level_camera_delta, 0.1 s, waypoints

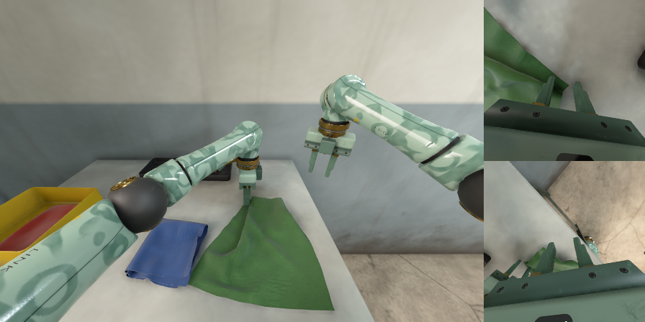R 233 277 398, 0 100 1, 87 0 -50, 35. L 15 384 395, -1 100 -7, -1 7 100, 36. Base. Head 0 32. Camera 1242, 0 52 85, 100 0 0

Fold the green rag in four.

R500500500500500500500 L500501500501500500500 B500500500 E499500
